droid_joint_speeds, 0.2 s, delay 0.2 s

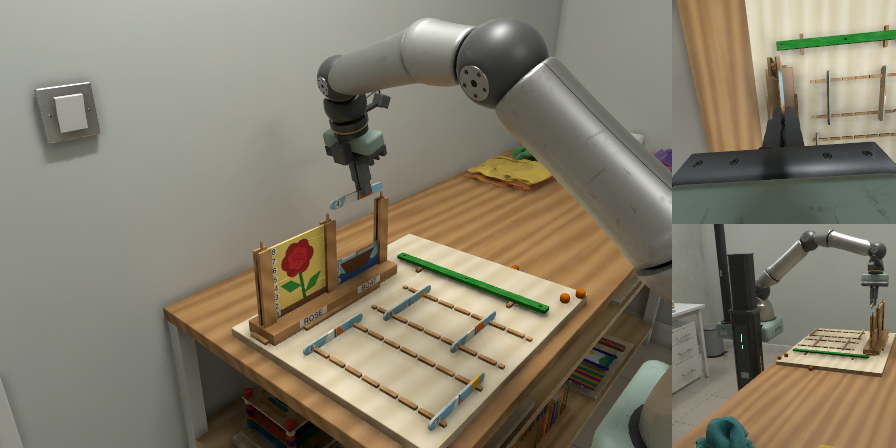R joints 79 44 -30 66 5 71 -103, -74 -632 232, -28 0 -96, -2 100 1, 3. Torso joints 486. Base. Camera 667 26 593, -65 -64 -40, -70 72 -2

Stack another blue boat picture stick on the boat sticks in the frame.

[0.01, 0.01, 0.00, -0.02, 0.00, 0.01, -0.01, 1.00, 0.000, 0.000, 0.000, 0.00]
